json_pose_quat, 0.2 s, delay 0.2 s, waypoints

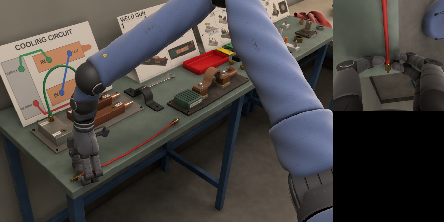R 682 -505 3, 5 13 -99, -67 74 6, 19, tips 0 -21 158, 15 21 160, -15 20 160. Base. Camera 362 337 856, 7 -83 -56, -99 -11 5
{"arm": {"position": [0.682, -0.505, 0.003], "rotation": [0.047, -0.359, 0.931, 0.052], "gripper": 0.019, "thumb": [0.000, -0.021, 0.158], "index": [0.015, 0.021, 0.160], "middle": [-0.015, 0.020, 0.160]}, "base": [0.000, 0.000, 0.000]}

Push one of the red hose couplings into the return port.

{"arm": {"position": [0.682, -0.504, 0.002], "rotation": [0.048, -0.359, 0.930, 0.053], "gripper": 0.009, "thumb": [0.000, -0.017, 0.159], "index": [0.015, 0.014, 0.160], "middle": [-0.015, 0.012, 0.160]}}
